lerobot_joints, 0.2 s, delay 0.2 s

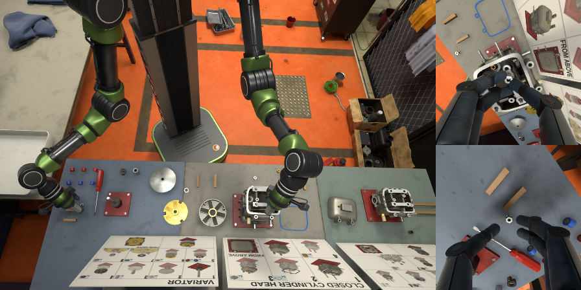R joints 67 11 82 40 -90 95, 324 -618 50, 0 0 -100, -94 -33 0, 25, tips 0 -22 145, 12 20 147, -12 20 147. L joints -14 40 71 28 -82 136, 702 13 250, 0 1 -100, 49 -87 0, 0, tips 0 10 145, 12 -11 147, -12 1 142. Torso joints 712. Base. Camera 740 -253 1080, -34 23 -91, 48 88 4
{"right_j1.pos": 67.4, "right_j2.pos": 11.2, "right_j3.pos": 82.1, "right_j4.pos": 40.1, "right_j5.pos": -90.3, "right_j6.pos": 94.6, "right_grip.pos": 20, "right_thumb_x.pos": 0.0, "right_thumb_y.pos": -21.8, "right_thumb_z.pos": 145.5, "right_index_x.pos": 11.5, "right_index_y.pos": 20.5, "right_index_z.pos": 146.6, "right_middle_x.pos": -11.5, "right_middle_y.pos": 20.4, "right_middle_z.pos": 146.7, "left_j1.pos": -14.0, "left_j2.pos": 39.5, "left_j3.pos": 71.3, "left_j4.pos": 27.9, "left_j5.pos": -81.7, "left_j6.pos": 136.4, "left_grip.pos": 0, "left_thumb_x.pos": 0.0, "left_thumb_y.pos": 10.0, "left_thumb_z.pos": 144.8, "left_index_x.pos": 11.5, "left_index_y.pos": -10.6, "left_index_z.pos": 146.8, "left_middle_x.pos": -11.5, "left_middle_y.pos": 1.3, "left_middle_z.pos": 142.3, "t1.pos": 711.7, "forward.pos": 0.0, "left.pos": 0.0, "turn_left.pos": 0.0}

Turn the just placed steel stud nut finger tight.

{"right_j1.pos": 67.4, "right_j2.pos": 11.2, "right_j3.pos": 82.2, "right_j4.pos": 40.1, "right_j5.pos": -90.3, "right_j6.pos": 94.7, "right_grip.pos": 21, "right_thumb_x.pos": 0.0, "right_thumb_y.pos": -22.0, "right_thumb_z.pos": 146.1, "right_index_x.pos": 11.5, "right_index_y.pos": 20.8, "right_index_z.pos": 146.7, "right_middle_x.pos": -11.5, "right_middle_y.pos": 20.8, "right_middle_z.pos": 146.8, "left_j1.pos": -12.4, "left_j2.pos": 43.0, "left_j3.pos": 65.0, "left_j4.pos": 36.2, "left_j5.pos": -90.3, "left_j6.pos": 117.7, "left_grip.pos": 0, "left_thumb_x.pos": 0.0, "left_thumb_y.pos": -4.8, "left_thumb_z.pos": 137.9, "left_index_x.pos": 11.5, "left_index_y.pos": 4.1, "left_index_z.pos": 140.7, "left_middle_x.pos": -11.5, "left_middle_y.pos": 3.3, "left_middle_z.pos": 141.6, "t1.pos": 711.7, "forward.pos": 0.1, "left.pos": 0.0, "turn_left.pos": 0.0}
